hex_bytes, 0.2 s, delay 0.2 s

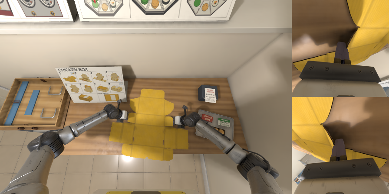R 203 854 133, -44 90 4, 89 44 -9, 0. L -137 854 168, 44 90 -4, 89 -44 -9, 0. Base. Head 0 69. Camera 885, 0 93 36, 100 0 0

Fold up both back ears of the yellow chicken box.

7FF6DC82C7A680A7FCFFF80392583085A7FD7FDFC6800800800800800
